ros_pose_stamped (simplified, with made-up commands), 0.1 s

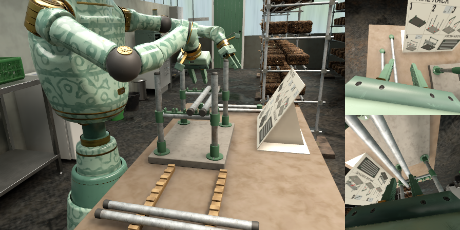R 454 59 283, 9 52 -85, -99 17 0, 33. L 561 537 265, 56 -15 -81, -26 -97 0, 44. Base. Camera 662 -987 483, -28 91 -30, 96 28 -4
right_pose: {position: {x: 0.4537, y: 0.0590, z: 0.2827}, orientation: {x: -0.620, y: 0.735, z: 0.175, w: 0.211}}
right_gripper: {position: 0.0332}
left_pose: {position: {x: 0.5606, y: 0.5370, z: 0.2648}, orientation: {x: 0.944, y: -0.124, z: 0.303, w: 0.040}}
left_gripper: {position: 0.0445}
base: {forward: 0.0000, left: 0.0000, turn_left: 0.000}

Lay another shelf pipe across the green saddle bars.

right_pose: {position: {x: 0.4559, y: 0.0014, z: 0.2953}, orientation: {x: -0.554, y: 0.786, z: 0.156, w: 0.226}}
left_pose: {position: {x: 0.5603, y: 0.5368, z: 0.2652}, orientation: {x: 0.944, y: -0.124, z: 0.303, w: 0.040}}
